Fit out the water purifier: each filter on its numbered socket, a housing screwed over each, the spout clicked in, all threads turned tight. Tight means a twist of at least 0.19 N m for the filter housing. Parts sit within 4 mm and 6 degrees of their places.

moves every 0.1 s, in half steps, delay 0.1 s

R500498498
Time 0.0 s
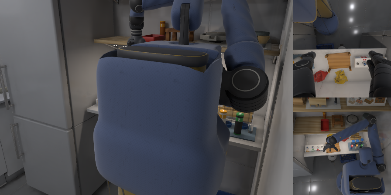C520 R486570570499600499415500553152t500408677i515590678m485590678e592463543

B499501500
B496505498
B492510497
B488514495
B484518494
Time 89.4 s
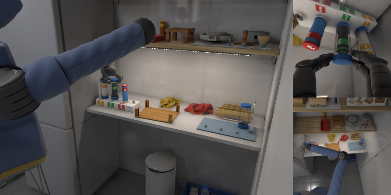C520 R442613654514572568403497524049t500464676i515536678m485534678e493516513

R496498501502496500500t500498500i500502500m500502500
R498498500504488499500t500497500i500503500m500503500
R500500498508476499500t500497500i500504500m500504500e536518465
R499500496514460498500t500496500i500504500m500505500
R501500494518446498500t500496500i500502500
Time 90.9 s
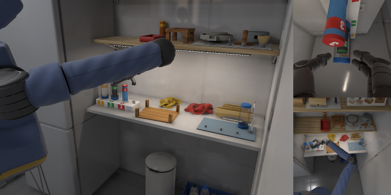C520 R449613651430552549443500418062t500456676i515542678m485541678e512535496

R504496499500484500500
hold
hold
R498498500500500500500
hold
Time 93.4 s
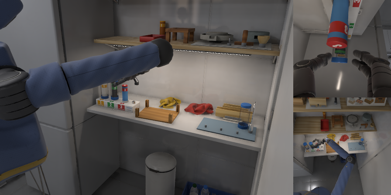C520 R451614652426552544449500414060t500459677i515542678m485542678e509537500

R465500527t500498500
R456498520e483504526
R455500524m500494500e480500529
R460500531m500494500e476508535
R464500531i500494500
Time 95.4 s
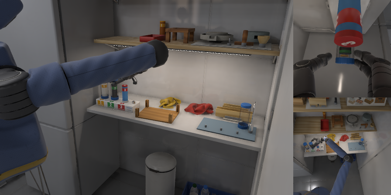C520 R443614657426552543449500414065t500458676i515547678m485544678e505538506

R462498531i500494499
R461498493i500492499m500499500
R466496456i500492499m500501500
R496494456i500498500
R529498478i500501500
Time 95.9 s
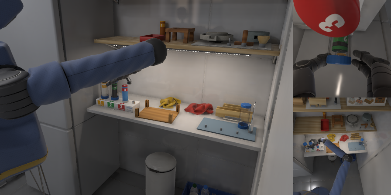C520 R436614655427552544449500414064t500454677i515540678m485541678e507536504

R543500486
R540500481t500504500
R532498468t500504500
R523498461t500505500
R511498472
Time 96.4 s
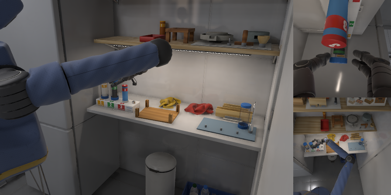C520 R447614648427552544449500414065t500454677i515541678m485541678e511536496

Rt500506499
hold
hold
R514498528
R525498555
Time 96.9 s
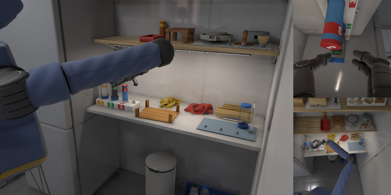C520 R449614649427552544449500414060t500459676i515542678m485542678e511537498

R500500546t500499500
R467500524t500498500e481504529
R456496520t500497500
R455498524m500494500
R460500531m500494500
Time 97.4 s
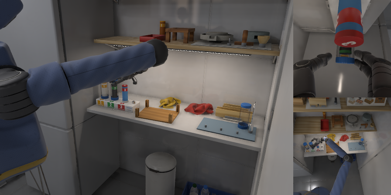C520 R443615658426552543449500414066t500457676i515547678m485544678e505538506

R464498531i500494501
R461498495i500492500m500499500
R466496456i500492500m500501500
R496494456i500498500
R529496478i500501500
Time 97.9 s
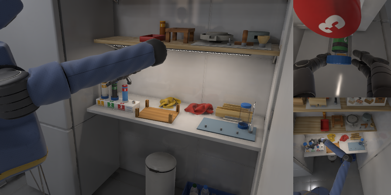C520 R436614655427552544449501414063t500455676i515540678m485541678e507537504

R541502487t500502500
R540502481t500504500
R534500467
R528498464t500505500e517494472
R529498502t500505500
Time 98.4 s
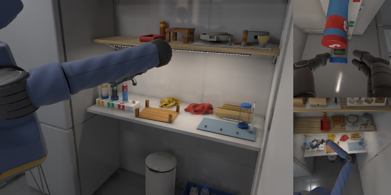C520 R448615648427552544449500414063t500456677i515542678m485542678e511536497

R528498545t500505500
R500502546t500501500
R467502526t500499500
R456500518t500498500
R455500524m500493500
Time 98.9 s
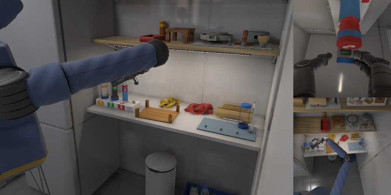C520 R445615656426552543449500414065t500458677i515545678m485546678e507538505

R460498533m500494500
R462498531i500494500m500495500
R461498495i500491499m500499500
R464498456i500492499m500501500
R496496456i500498500
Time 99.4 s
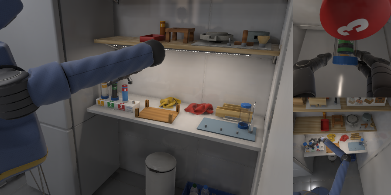C520 R436615657427552544449500414061t500457677i515540678m485540678e506538506

R529496478i500501500e512498482
R543500486
R540500481t500504499
R532498468i500501500
R525498460t500505499
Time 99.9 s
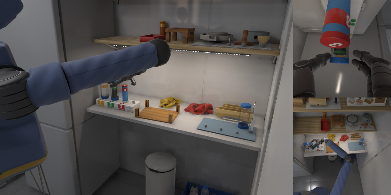C520 R445615651427552544449500414065t500453677i515541678m485541678e510537499

R513498472t500506499
hold
Rt500504500
hold
R499498504
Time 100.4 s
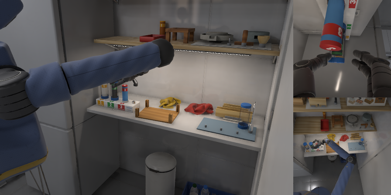C520 R447615647427552544448500414061t500457676i515541678m485541678e512536496

R514498528
R523500554
R500500546t500499500
R467500526t500498500
R454498520t500497500
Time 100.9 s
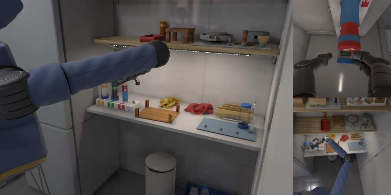C520 R448615655426552543450500414064t500459676i515543678m485547678e507539503

R455498524m500493499
R460498531i500496500m500493499e478504531
R463498529i500493500
R463498495i500492500m500499500
R466498456i500492499m500501500
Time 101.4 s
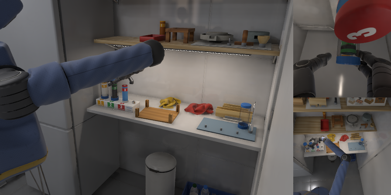C520 R437616660426552543449500414062t500457676i515542678m485540678e504538509

R496494456i500498499
R529494478i500501500m500502500
R541500487
R540500481t500504500
R532498468
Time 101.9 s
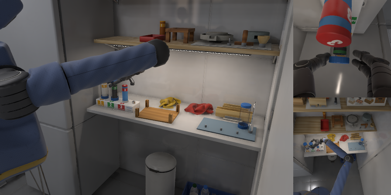C520 R443616652426552544449500414065t500454677i515541678m485542678e509537501

R526498466t500505499i500501500
R529498502
R528498543t500504499
R500500548t500500501
R467500526e480502531
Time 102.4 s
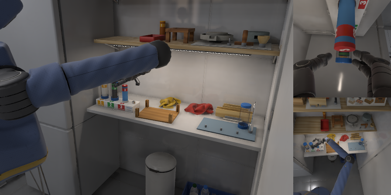C520 R450616655426552543449500414063t500458676i515542678m485546678e508539503

R457496508t500498500e490500515
R460496501t500504500m500500501e495504509
R478498499t500505499i500499500
R492498499t500505500i500500501m500503500
Rt500505500i500501500
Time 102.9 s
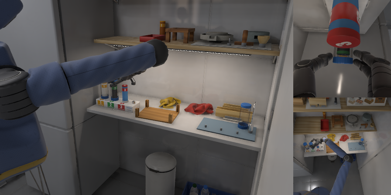C520 R443616656427552544449500414061t500462676i515543678m485547678e507538504

R496498499500504500500t500504500
R494498497500520500500t500504499i500496499m500496499
R494498497500536500500t500516496i500485498m500486499
R491498495500548500500t500529489i500475494m500475495
R491498493500558500500t500539483i500469491m500470493e527502456
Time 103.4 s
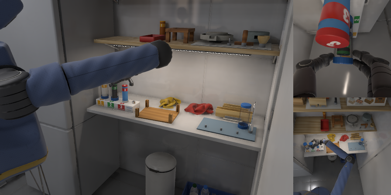C520 R443616656439552560430500429049t500466676i515539677m485537677e512538496

R489498491500562500500i500469491m500477494
R487496494500560500500t500541482i500466490m500474493
R487496494500556500500i500466491m500475493
R487496494500548500500e492492513
R493496495500530500500t500541482i500469493m500479495
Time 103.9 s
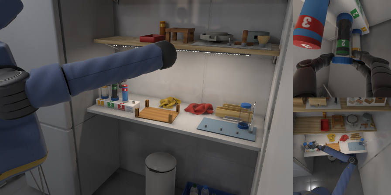C520 R442616656475552582404499471046t500465677i515536676m485532676e514537493

Rt500539483i500472493m500483495
R499498490500508500500t500537485i500475495m500487497
Rt500535486i500476495m500488497
Rt500533487i500477496m500489498
Rt500525491i500483497m500492498
Rt500509498i500494499m500497499
R498498488500508498500t500499500i500501500m500501500
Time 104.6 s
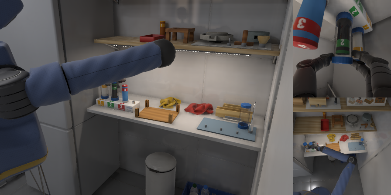C520 R442616656477552582403499474047t500465677i515537677m485532676e513536494

Rt500498500i500502500m500502500
R499496490t500498499i500503500m500503500
R503488477500506500500t500498500i500503500m500503500
R511480462t500492499i500508500m500508500
R529470444498504500500i500505501m500509501e523476445
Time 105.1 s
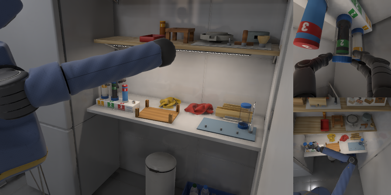C520 R443614652481552583402499479056t500460677i515540677m485538677e515534489

R547464429496504501500t500495500i500502501m500508501e529468426
R565464425494506499500t500499500m500503501e530470418
R574472430494508499500t500498500i500502500m500503500e527474416
R581478437492508501500i500503500e524480418
R585480441492508501500e522482419
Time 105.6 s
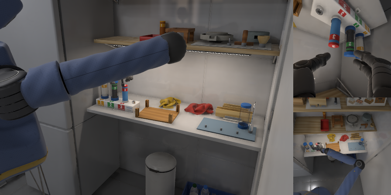C520 R460606633486555582401499484070t500453677i515545678m485546678e522526467

R587482442492508501500e518484423
R590484446492508499500e516486423
R592484450492510499500e513490430
R593486452492510499500e510492434
R593488454492508499500e508492438
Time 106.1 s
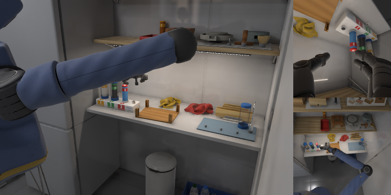C520 R486602617493561579400497493073t500452676i515547678m485547678e526522447

R595490456492508499500e507494443
R595490456492510501500e505494445
R597492455492510501500e504498449
R597492457492510499500e502498455
R598492459494510499500e501498462
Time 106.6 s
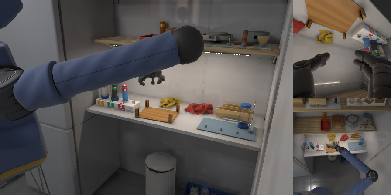C520 R514600604499566575400496501073t500452676i515547678m485547678e527520432

R596494461494510499500e502500466
R598494461492510499500e500498472
R600494461492510499500e501502476
R600496461492510499500e501504478
R598498461494510499500e500502484
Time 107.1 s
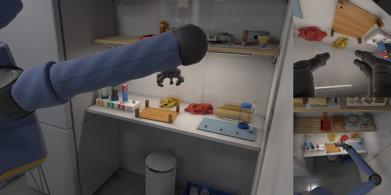C520 R542600593505571571401497510073t500452676i515547678m485547678e527519423

R598498463494510499500e500502488
R600498463494510501500e501504496
R598498463492508501500e500502500
R600500461492508499500e501504506
R598500463494510499500e501502510
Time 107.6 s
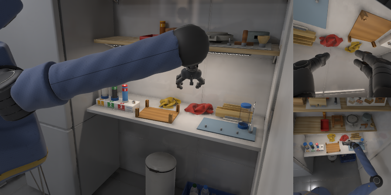C520 R570600582509575565402497518073t500452676i515547678m485547678e527519421

R600502463494510499500
R600504463494510499500
R600504463494508499500
R600504463494508499500
R598508463494508499500e501506536
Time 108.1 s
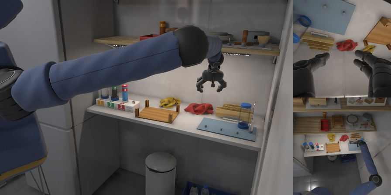C520 R599602571514578560403497525073t500452676i515547678m485547678e528520425

R598508463494508497500
R598508463496508497500
R598512463496508499500
R598516463496506499500
R592518466496506499500
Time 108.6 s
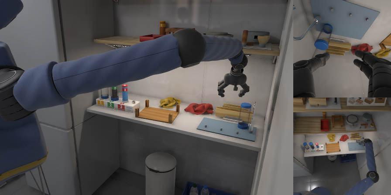C520 R627606560517581556405499531073t500452676i515547678m485547678e528524438

R571516473
R550510481
R523504491
hold
hold
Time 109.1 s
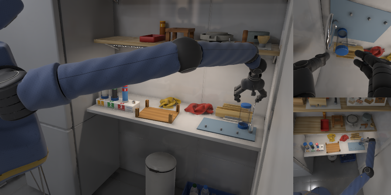C520 R642610555518582554406499533073t500452676i515547678m485547678e528530446

hold
hold
R502518514
R508538527500500498500
R509548535
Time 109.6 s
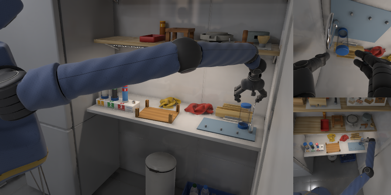C520 R643613557519582554406500533073t500452676i515547678m485547678e528533451

R508542531500498498500
R505534526500496498500
R504526518t500504500i500496500m500496500
R499512508t500512500i500488500m500488500
Rt500512500
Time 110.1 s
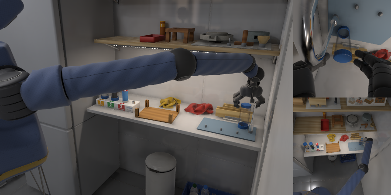C520 R646624564518582554405500531069t500454677i515545678m485546678e527542462

R496494499t500510500i500489500m500489500
R494494501500502500500t500510498i500493499m500493499
R494496501t500523493i500482496m500483496
R494496499500502500500t500537485i500471491m500474492
Rt500536485i500470490m500473491
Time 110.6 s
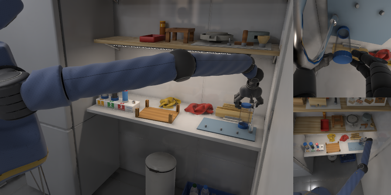C520 R646624564519582554405500532048t500465676i515537678m485534678e527542462

R496496499500502500500i500469490m500472491
Rt500533487i500470491m500473492
R494494501500502500500t500532488i500471491m500474492
R494480499t500531489i500472492m500475493
R494462499
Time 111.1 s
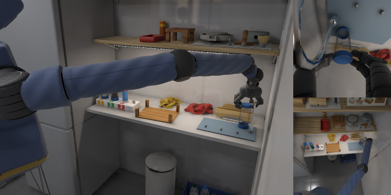C520 R646624564519582554406500534047t500466676i515536678m485534677e527541461

R494450497t500530489m500476493
R494450499i500473492
R496464499t500529490
hold
hold
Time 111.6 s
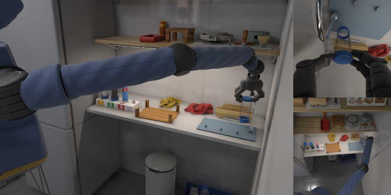C520 R646614564520582554406500534047t500466676i515536678m485534677e526536462

hold
hold
R494494497
R494494497
R494494497
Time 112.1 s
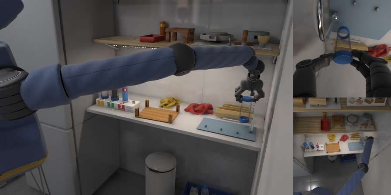C520 R646614564520582554406500534047t500466676i515536678m485534677e526536462

hold
hold
hold
R467488510e504490481
R436478520
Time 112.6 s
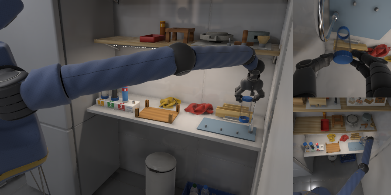C520 R643614565520582554406500534047t500466676i515536678m485534677e527534458

R413466527
R401466533500498500500
R398470535500496500500
R398472537
R400474535500496502500e496474482
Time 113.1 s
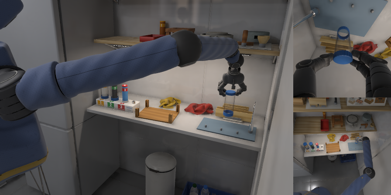C520 R618606574520582554406501533047t500466676i515536678m485534677e527523442

R398474535500494502500
R396472536500494502500
R397476533498494502500
R398476535
R398478535500494502500e495484505
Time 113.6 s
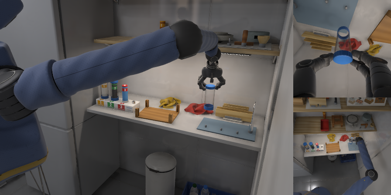C520 R590600584518582554404501529047t500466676i515536678m485534677e525515438

R397478533500494502500
R397476533500494502500
R395478534500494502500
R397482533498494500500e492486517
R397480533498494500500e491482521
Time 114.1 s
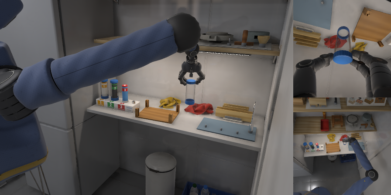C520 R563595593514582555403500525047t500466676i515536678m485534677e523510439

R398478535500494502500e491484523
R396480536500494502500
R398482535500494502500
R398480537500494500500
R400482537498494500500e487484540
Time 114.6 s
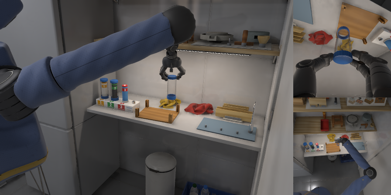C520 R535591603511582556402500520047t500466676i515536678m485534677e520505446

R398480539498492502500e483480542
R396480540e484484544
R400482539500494500500e484488544
R402482541500494500500e482488549
R403482543500494502500e479488553
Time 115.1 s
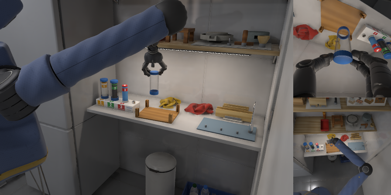C520 R508586614508583556401500514047t500466676i515536678m485534677e515499459

R403482543500494502500e477488555
R401480547500494500500e473488560
R401480549500496500500e470488564
R404480553500496500500e466488567
R408478556500496500500e463490569
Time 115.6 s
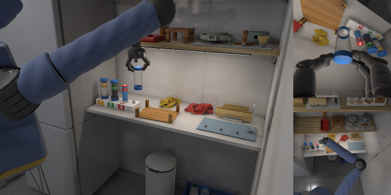C520 R481582628505583556400499510047t500466676i515536678m485534677e506494475

R415478559500496500500e461492570
R421480561e459494570
R436482553t500528491m500477494e465496557
R454486538e473500542
R476492519e489504522
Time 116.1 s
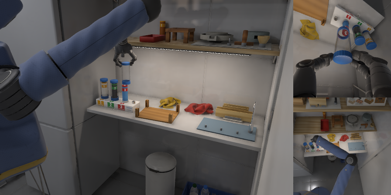C520 R463577642504583556400499508047t500465676i515536678m485534678e495490492

R493496505e499506508
hold
Rt500528491i500475492m500479494
hold
Rt500527491
